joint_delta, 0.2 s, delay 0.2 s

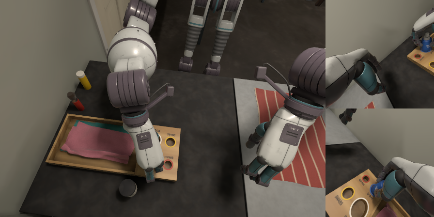R joints 53 15 -20 77 32 -72 -10, 855 -148 89, 0 0 -100, 90 44 0, 27, tips 22 32 153, 30 76 154, 6 84 154. L joints 86 39 -81 94 45 -64 55, 807 117 174, 0 0 -100, -99 12 0, 50, tips 21 -23 153, 30 -93 154, 6 -93 154. Torso joints 524. Base. Camera 970 -109 625, -49 -7 -87, -21 98 4

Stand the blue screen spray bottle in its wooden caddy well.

R503502501505501492502503t500498500i500502500m500502500 L500500500500500500500501t500500500i500500501m500500500 B500500500
